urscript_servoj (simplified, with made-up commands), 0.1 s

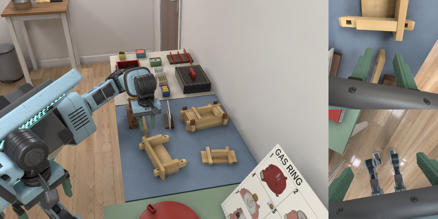R joints 159 23 -80 98 -57 106 -98, 427 -68 229, 0 0 -100, 0 -100 0, 110. L joints -27 80 94 128 106 -115 -9, 321 465 84, 0 -1 -100, -65 -76 0, 36. Torso joints 228. Base. Camera 930 -270 878, -46 65 -60, 82 58 0
right: servoj([2.7796, 0.3944, -1.3975, 1.7025, -0.9907, 1.8536, -1.7028])
right: rq_move(0)
left: servoj([-0.4724, 1.4029, 1.6371, 2.2333, 1.8415, -2.0024, -0.1560])
left: rq_move(171)
set_torso([0.228])
set_base([0.000, 0.000, 0.0000])

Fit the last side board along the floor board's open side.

right: servoj([2.7847, 0.3955, -1.4060, 1.7048, -0.9881, 1.8462, -1.7053])
left: servoj([-0.5685, 1.3334, 1.7322, 2.2407, 1.8360, -2.0037, -0.2494])
set_torso([0.230])
